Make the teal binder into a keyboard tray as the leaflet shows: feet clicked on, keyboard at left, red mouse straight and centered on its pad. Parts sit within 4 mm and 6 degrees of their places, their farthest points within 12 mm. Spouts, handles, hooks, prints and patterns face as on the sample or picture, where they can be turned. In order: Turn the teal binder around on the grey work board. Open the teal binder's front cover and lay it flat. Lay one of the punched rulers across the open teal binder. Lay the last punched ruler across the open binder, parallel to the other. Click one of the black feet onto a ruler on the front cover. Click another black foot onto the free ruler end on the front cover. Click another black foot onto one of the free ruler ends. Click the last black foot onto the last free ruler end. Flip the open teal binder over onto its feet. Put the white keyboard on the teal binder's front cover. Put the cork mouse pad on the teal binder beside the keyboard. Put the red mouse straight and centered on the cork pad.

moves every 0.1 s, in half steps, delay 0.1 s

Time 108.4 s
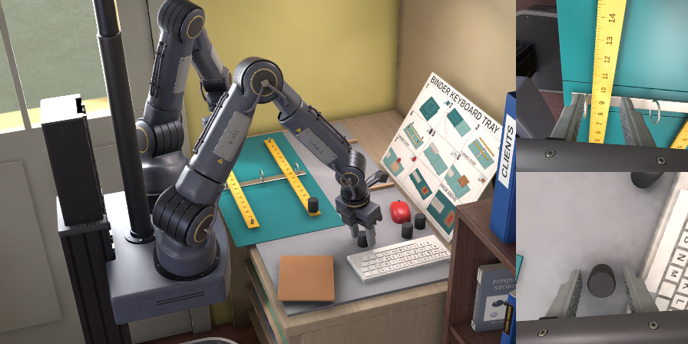C531 R556775617516598513565500424044e495658609 L467760703506597477596500528039e449642669

hold
R498498499500500500460
R498498499500500500460
R498498499500500500460
hold
R498498499500500500461
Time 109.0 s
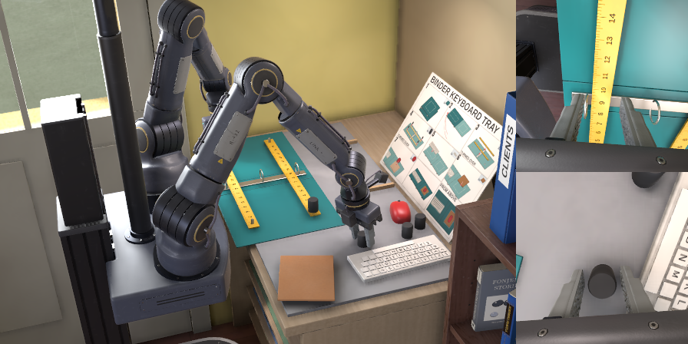C531 R556775617516598513565500424032e495658609 L467760703506597477596500528039e449642669

hold
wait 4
R499490498
R499476498
R498454499
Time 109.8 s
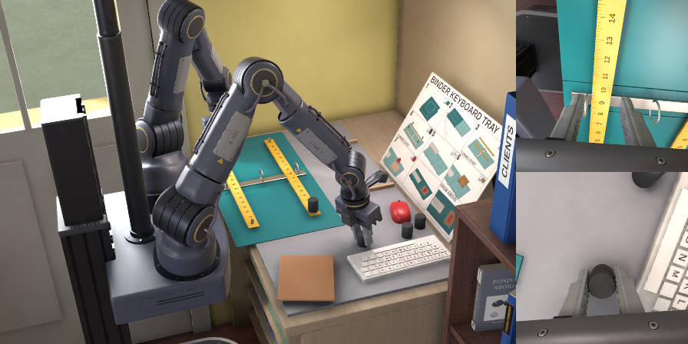C531 R556774617516598513565500424026e495658609 L467760703506597477596500528039e449642669

R491436502500498500500
R462438513500488500500
R430450523500476500500
R406472529500468500500
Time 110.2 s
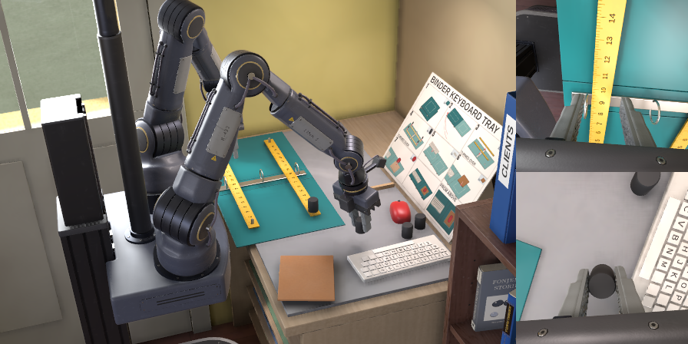C531 R553763618516598514568500427026e486652607 L467760703506597477596501528039e449642669

R394490532500464500500
R390500535500462500500
R391500536499462502500
R391500536499462502500
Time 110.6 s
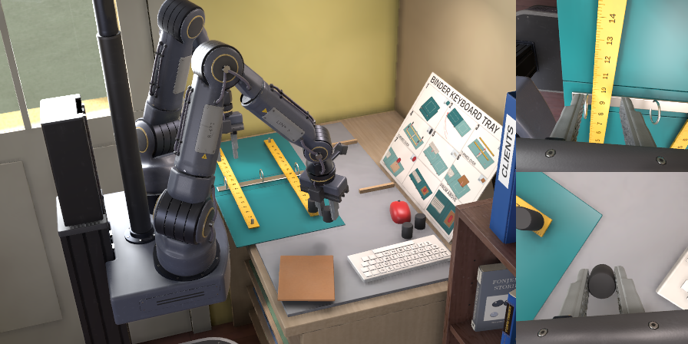C531 R535760625513598517582499443026e473645601 L467760703506597477596501528039e449642669

R394500534500462500500
R394500532500462500500
R392500534500462500500
R392500534499464502500
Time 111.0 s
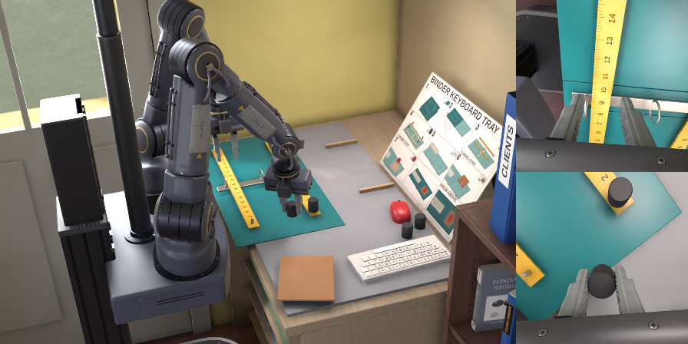C531 R512760633507598520595499469026e463641597 L467760703506597477596501528039e449642669

R394504532499464502500
R415516525499472502500
R442530518500480500500
R471532509502490501500
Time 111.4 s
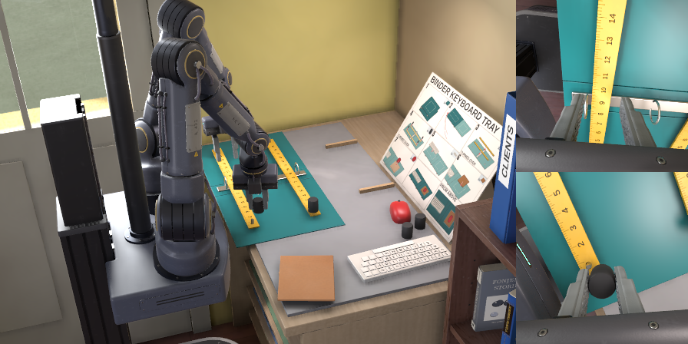C531 R490761640502598520600499495026e456640596 L467760703506597477596500528039e449642669

R491526502
hold
R501502498500500500500
hold
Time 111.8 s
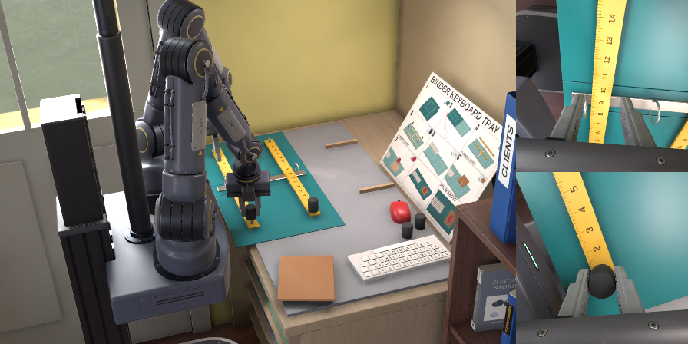C531 R485767642500598521600500501026e459642600 L467760703506597477596500528039e449642669

hold
R499502498
R501506498
R501510496
R501510496
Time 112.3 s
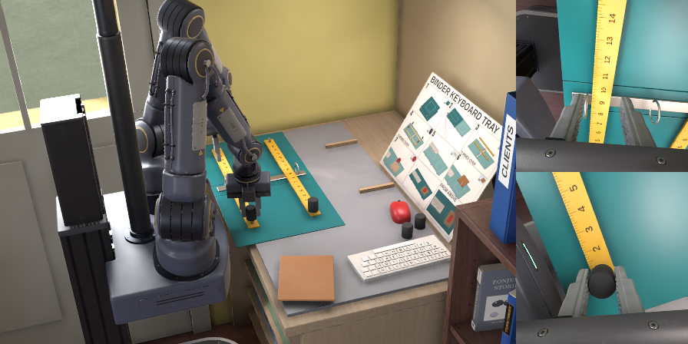C531 R485768642500598520600500501026e460642601 L467760703506597477596500528039e449642669

R501510496
R499510498
R499512498
R498512499
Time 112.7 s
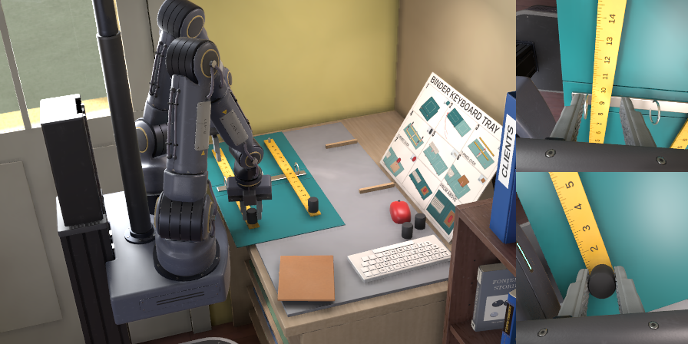C531 R485770641500598521600500501026e462643603 L467760703506597477596500528039e449642669

R499512498
R498516499
R499522498
R499526498
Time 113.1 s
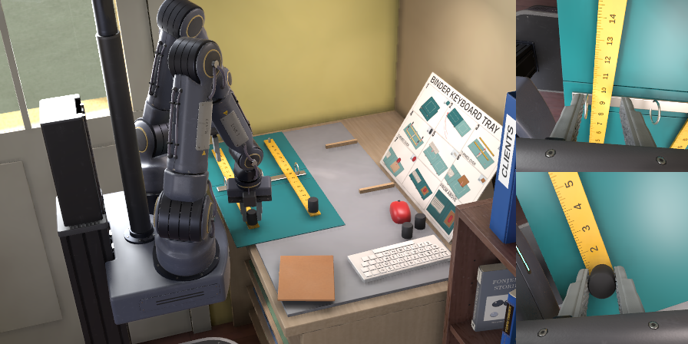C531 R485771641500598521600499501026e464643603 L467760703506597477596500528039e449642669

R499530498
R499532498
R501500498
R499498498498500501500
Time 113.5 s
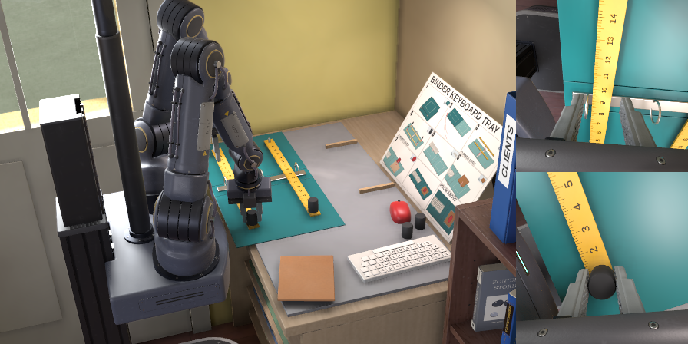C531 R485772641501598522600499501027e465643603 L467760703506597477596500528039e449642669

hold
hold
hold
hold
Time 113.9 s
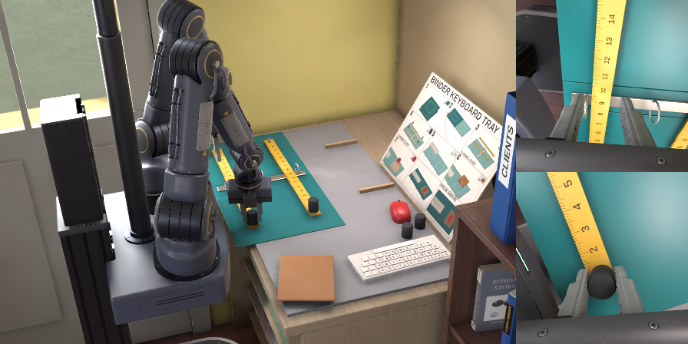C531 R485772641501598521600499501027e464643603 L467760703506597477596500528039e449642669

R497498497500500500517
hold
hold
hold
hold
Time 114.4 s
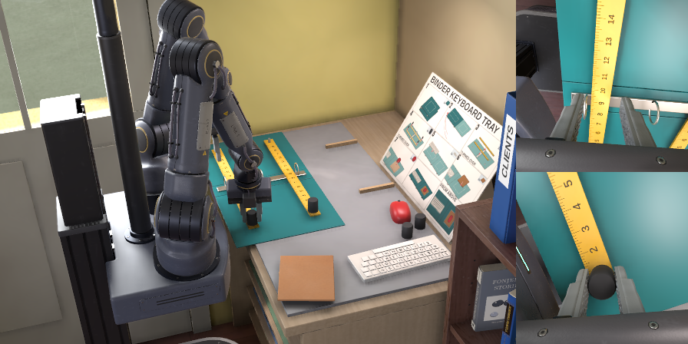C531 R485772641501598521600499501032e464643603 L467760703506597477596500528039e449642669

hold
R500500500
hold
hold
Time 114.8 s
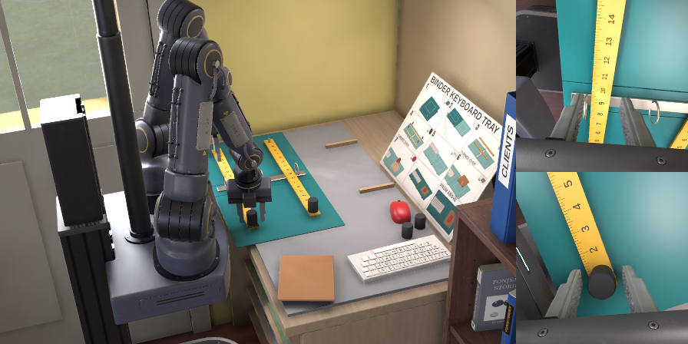C531 R485772641500598521600499501044e464643603 L467760703506597477596500528039e449642669

R498486499 L499490504
R501470498 L499476510
R509448496 L499454518
R524436494502504501500 L499436527
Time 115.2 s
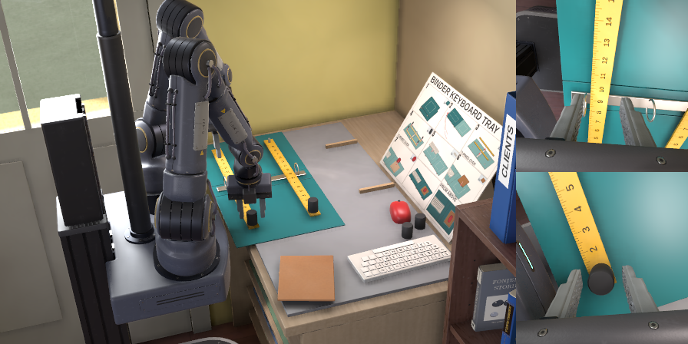C531 R485769641500598521600499501044e461642601 L467758704506597477596500528039e449642668

R557450488504508499500 L501420535
R590478480507512498500 L502414540
R607496478509514498500 L503408542
R609500479511514499500 L502408542
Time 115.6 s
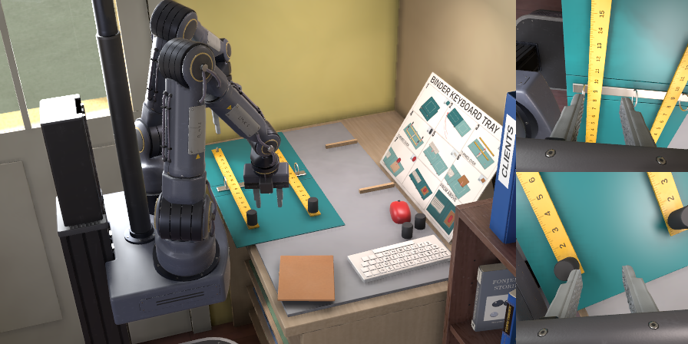C531 R500759638503597525600499494044e460640593 L468740712507597477596500528039e446642662

R611500479511514497500 L501406544
R607500478509514496500 L501408544
R609500477509514496500 L501404544
R607502478511514499500 L501406544
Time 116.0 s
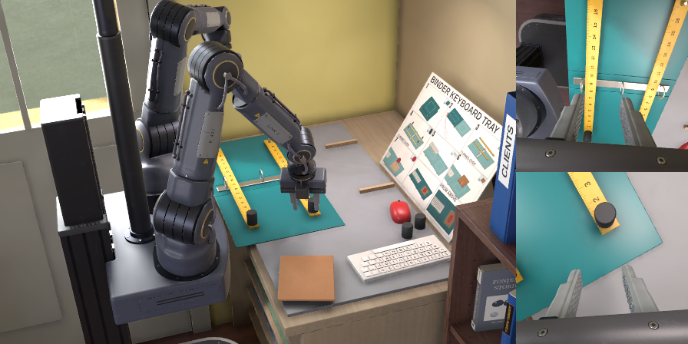C531 R524759634507595531599498484044e475643591 L468720722506597477596500528039e445641662

R609502479511514499500 L501406544
R609500479509514496500 L499410543e486492540
R607498478509514496500 L500416539e483492541
R609498479511514497500 L500426533
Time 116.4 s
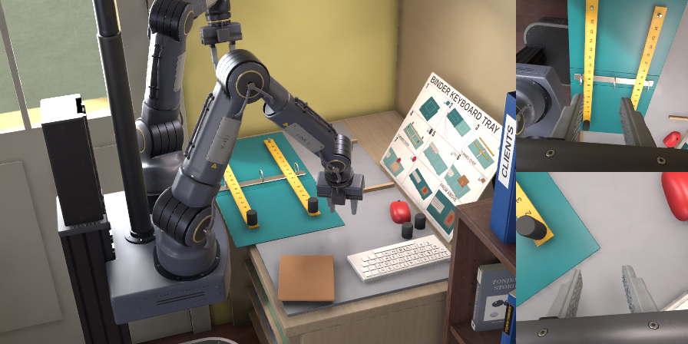C531 R547760629511592537597499474044e488648590 L469700731506597477596500528039e443640668

R609500479511514497500 L500448523
R607500478511514497500 L500468515
R598500480509512498500 L498486506
R587500481509512498500 L498494501
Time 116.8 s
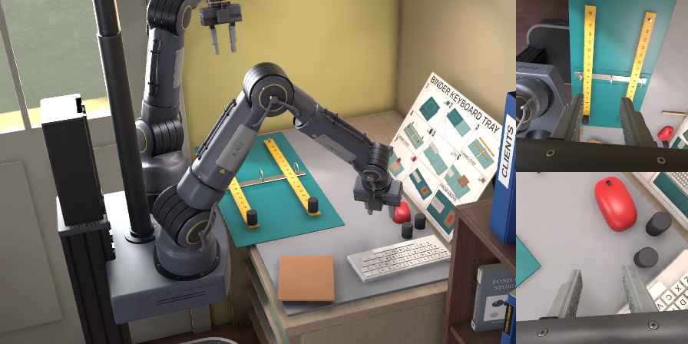C531 R570760624517589543593500464044e501655589 L469690736506597477596500528039e441640675

R564500486507510498500
R537498491
R517498496
hold
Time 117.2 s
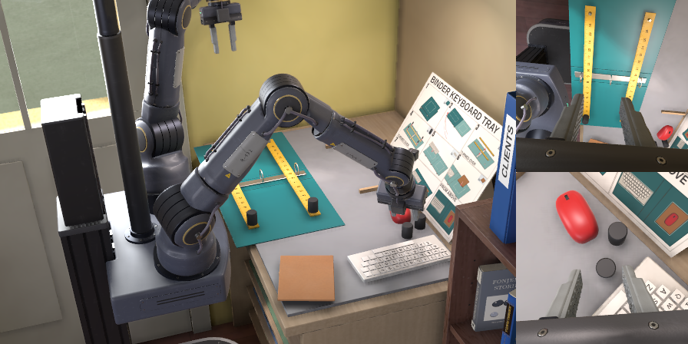C531 R582760622519587545591501460044e508661589 L469690736506597477596500528039e441639675

hold
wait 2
R499506502502502499500
R501518504
R504532507
